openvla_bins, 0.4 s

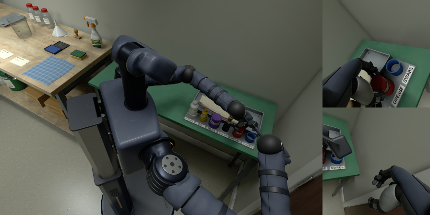R 433 217 784, -3 65 76, 96 -19 21, 32, tips 15 23 124, 24 70 125, 7 71 125, -10 40 66, -22 39 60. L 413 107 997, -3 65 76, -85 38 -36, 39, tips 15 -21 124, 24 -75 125, 7 -75 125, -10 -42 56, -22 -42 51. Base. Camera 867, 3 -66 -75

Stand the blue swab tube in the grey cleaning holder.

128 128 128 128 128 128 86 128 128 128 128 128 128 128 128 128 128 128 128 128 128 128 128 128 128 128 128 128 146 128 134 128 128 123 128 128 123 128 128 129 133 128 129 132 128 128 128
